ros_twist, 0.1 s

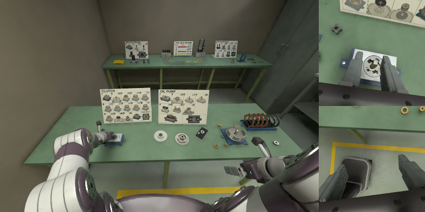R 249 -324 1135, 39 18 -90, 32 -95 -5, 94. L 522 377 953, 70 7 -71, 9 -100 0, 34. Base. Camera 25 3 1665, 75 3 -66, 3 -100 0

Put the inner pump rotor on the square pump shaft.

right_twist: {linear: {x: -0.004, y: -0.003, z: 0.000}, angular: {x: 0.00, y: 0.00, z: 0.00}}
right_gripper: {position: 0.094}
left_twist: {linear: {x: 0.082, y: 0.190, z: -0.019}, angular: {x: 0.01, y: -0.02, z: 0.27}}
left_gripper: {position: 0.043}
cmd_vel: {linear: {x: 0.000, y: 0.000}, angular: {z: 0.00}}
